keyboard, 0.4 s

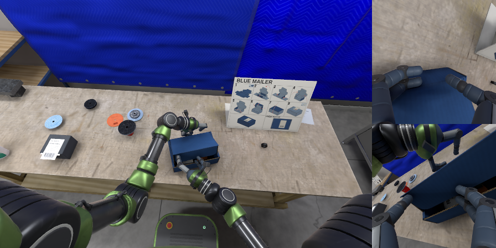R 12 756 291, -31 42 85, 86 50 7, 85, tips 0 -52 145, 12 50 147, -12 51 147. L 53 813 471, 31 93 22, 94 -34 10, 40, tips 0 29 129, 12 -28 131, -12 -28 131. Base. Head 3 57. Camera 1792, 0 84 54, 100 0 0

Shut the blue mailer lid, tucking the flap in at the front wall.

R> d3 r9 w11 k15 e5 j8 index 0 1 0 L> x1
